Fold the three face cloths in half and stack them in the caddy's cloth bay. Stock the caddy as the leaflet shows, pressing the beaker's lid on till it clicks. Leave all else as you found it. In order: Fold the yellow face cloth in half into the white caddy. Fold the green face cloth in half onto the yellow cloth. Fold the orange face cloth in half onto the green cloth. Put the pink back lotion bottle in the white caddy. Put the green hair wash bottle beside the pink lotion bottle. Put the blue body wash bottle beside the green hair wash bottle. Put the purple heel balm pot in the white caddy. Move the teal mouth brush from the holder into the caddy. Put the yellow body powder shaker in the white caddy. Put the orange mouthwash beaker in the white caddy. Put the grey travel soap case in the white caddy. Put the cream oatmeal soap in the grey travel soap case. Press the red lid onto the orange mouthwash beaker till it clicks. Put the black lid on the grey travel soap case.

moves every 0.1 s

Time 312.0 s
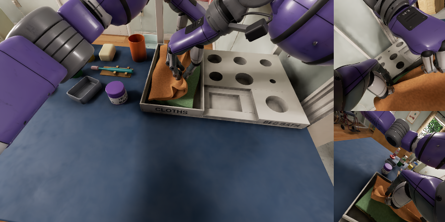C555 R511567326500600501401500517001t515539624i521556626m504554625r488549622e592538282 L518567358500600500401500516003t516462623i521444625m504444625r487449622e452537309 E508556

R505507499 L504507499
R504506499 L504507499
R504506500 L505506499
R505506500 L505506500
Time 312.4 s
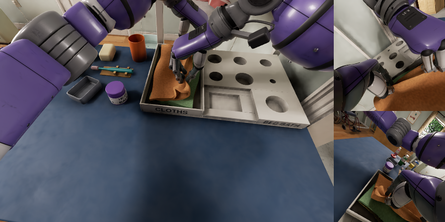C555 R513570325500600501401500516001t515539624i521556626m504554625r488549622e593539280 L520570358500600500401500516003t516462623i521444625m504444625r487449622e453539309 E508556

R505506500 L504506500
R503504499
hold
hold
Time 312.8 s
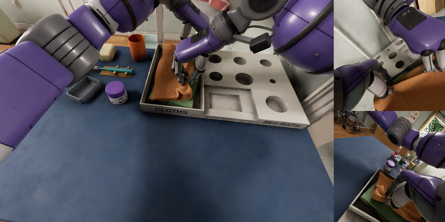C555 R514571325500600501401500516001t515539624i521556626m504554625r488549622e594540279 L521571358500600500401500516003t516462623i521444625m504444625r487449622e454539309 E508556

L500500500
hold
Rt502512496m500498499 Li500508497
Rt501504498i500497498m500504500r499507501 Lt500497499i500501499m500497500r500494501
Rt500491500i500508499m500512500r499518501 Lt499509501i500491500m500489501r500489500
Rt500484501i500514500m500516501r500520500 Lt499515501i500486500m500486501r500485500
Rt500483501i500515500m500514501r501515499 Lt499516501i500487500m501488500r500490499
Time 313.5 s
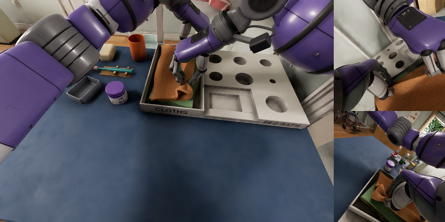C555 R514571325500600500401500516017t515532624i521563625m504564625r487565623e594540279 L521571358500600500401500516018t515469624i521436625m504435625r487438622e454539309 E508556

Rt500490500i500509500m500507500 Lt500509500i500493500r500490500
Rt500497500i500502500m500502500 Lt500503500m500498500
hold
hold
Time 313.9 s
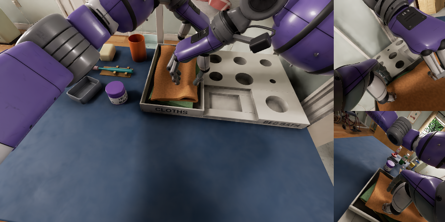C555 R514571325500600500401500516034t515522624i521571626m504571625r488572622e594540279 L521571358500600500401500516034t515477624i521429625m504429625r487428622e454539309 E508556

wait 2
R501500500 L501500500
L502500500500499501500
R502500500
R502500500 L502500499
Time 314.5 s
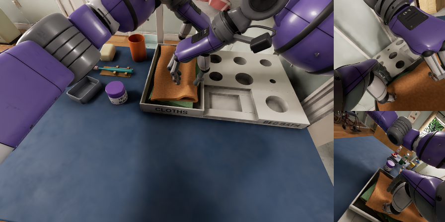C555 R515571325500600500401500516034t515522624i521571626m504571625r488572622e595540279 L521571358499600500401499516034t515477624i521429625m504429625r487428622e455539309 E508556

R503500500499500500500 L502500499
R503499500 L503499499
R503498500 L503498500
R503498499 L503498500
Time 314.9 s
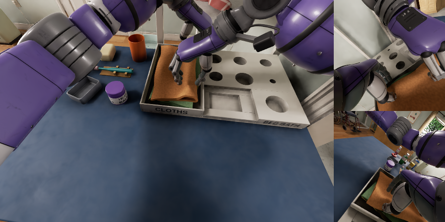C555 R516571325500600500401500516034t515522624i521571626m504571625r488572622e595540279 L522571357499600500401499515034t515477624i521429625m504429625r487428622e455539309 E508556

R504497499 L504498499
R504497500 L504497499
R504496500 L504496500
R503496500 L503496500
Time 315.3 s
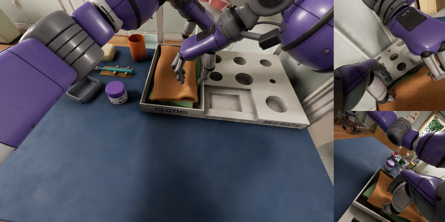C555 R517570325500600500401500516034t515522624i521571626m504571625r488572622e596540278 L524570357499600500401499515034t515477624i521429625m504429625r487428622e457538309 E508556

R503495499 L504495499
R503494499 L504494499
R503493500500501500500 L503493500
R503493500 L503493500
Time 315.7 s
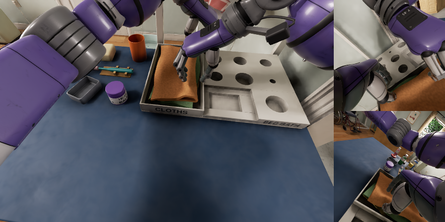C555 R519567325500600500401500516034t515522624i521571626m504571625r488572622e597539278 L525568357499600500401499516034t515477624i521429625m504429625r487428622e458537309 E508556

R503492500 L503491499
R502490500 L502490499
R501487500 L501488500
R500485500 L501486500500501500500
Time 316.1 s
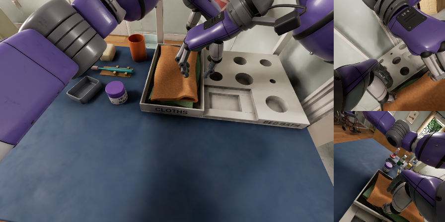C555 R519563324500600500401500516034t515522624i521571626m504571625r488572622e597537278 L526563357499600500401499516034t515477624i521429625m504429625r487428622e459534309 E508556

R500484500e500489502 L501484500
R499484500 L500483500
R499483500 L500483500
R499484500500501500500 L500484500
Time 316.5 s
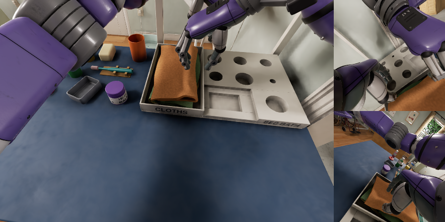C556 R520554326500600500401500517034t515522624i521571626m504571625r488572622e597530280 L527554358499600500401499516034t515477624i521429625m504429625r487428622e461528311 E508556

hold
R500498500500500500500 L500497500
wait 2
Li500499500
Lt500505501i500493502m500497501r500502499
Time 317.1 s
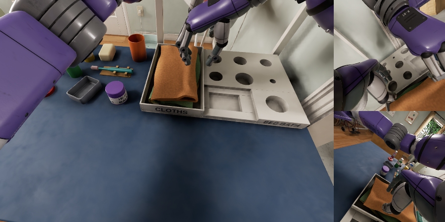C556 R520552326500600500401500517034t515522624i521571626m504571625r488572622e597529281 L527552358499600500401499517034t515477624i521429625m504429625r487428622e462526311 E508556

Lt500517502i501481502m501487502r501517490
Lt500526500i502475500m502475501r502531470
Lt500527498i502477498m502471499r502526456
Lt500519497m502478498r502512458
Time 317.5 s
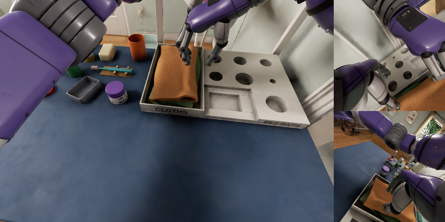C556 R520552326500600500401500517034t515522624i521571626m504571625r488572622e597529281 L527552358499600500401499516083t515502625i523403626m505405627r489458592e462526311 E508556

Li501491498r501501476
hold
Lr500500497
R501500499500501500500 L496500500500498500500t500497501i500506501m500504500
